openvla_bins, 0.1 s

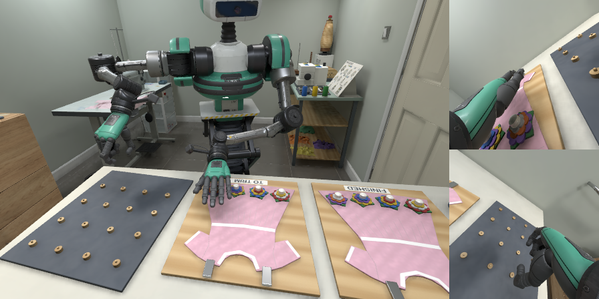R -307 31 671, 3 90 43, -33 42 -85, 28, tips 16 17 107, 16 77 108, 6 44 75, -10 40 66, -22 39 59. L -39 164 687, 0 100 -4, 3 4 100, 30, tips 55 -104 74, 27 -143 97, 5 -154 102, -17 -145 97, -39 -122 87. Base. Camera 1264, -3 -89 -45

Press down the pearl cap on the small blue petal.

128 128 128 128 128 128 76 128 128 128 128 128 128 128 128 128 128 128 128 128 128 128 137 132 129 128 128 128 79 128 128 128 128 128 128 128 128 128 128 128 128 128 128 128 128 128 128
